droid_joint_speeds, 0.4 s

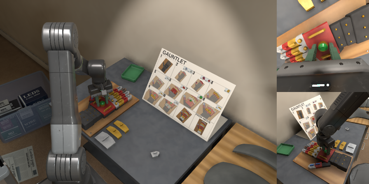R joints -47 40 96 0 44 155, 419 289 57, 0 0 -100, -95 31 0, 36. Torso joints 446. Base. Camera -113 -556 1057, 49 53 -69, 73 -68 0

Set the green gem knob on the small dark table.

[0.00, 0.00, 0.00, 0.00, 0.01, 0.34, 0.67, 0.000, 0.000, 0.000, 0.000]
